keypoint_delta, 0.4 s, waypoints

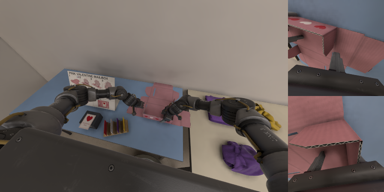R 155 759 365, -32 94 12, -26 3 -97, 73. L -18 723 441, 40 89 24, -89 32 32, 0. Base. Camera 775, 0 79 62, 100 0 0

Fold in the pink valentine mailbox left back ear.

R501511506499503497497497488 L481501583474499525485501525 B500500500
